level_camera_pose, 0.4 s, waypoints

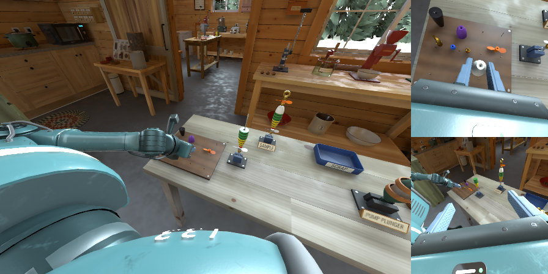R 393 110 0, -44 28 85, 88 -3 47, 110. L -68 396 385, 33 72 61, 88 0 -48, 30. Base. Head 28 41. Camera 474, 0 66 75, 100 0 0
R598528250456528585588497547110 L483599346533572561588500452030 B500500500 E500500

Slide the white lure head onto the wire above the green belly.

L509569343557573538556500417000 E499500
